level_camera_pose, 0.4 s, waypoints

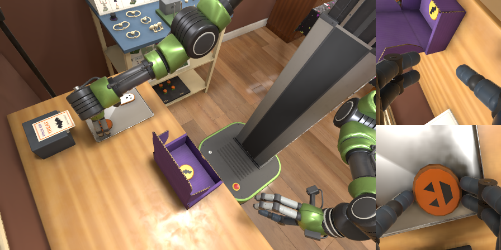R -247 686 389, 0 100 0, 38 0 -93, 52, tips 0 -36 145, 12 32 146, -12 33 147. L 263 559 84, -78 56 30, 48 83 -29, 40, tips 0 29 146, 12 -28 147, -12 -28 147. Base. Camera 1486, 9 86 51, 99 -11 0
R438671347500600500538500407052t500500500i500500500m500500500 L566640271422556530548583471040t500500500i500500500m500500500 B500500500

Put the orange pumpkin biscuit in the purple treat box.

R438670347500600500538500408034t500511498i500494499m500492499 L566640271423556531548583471039
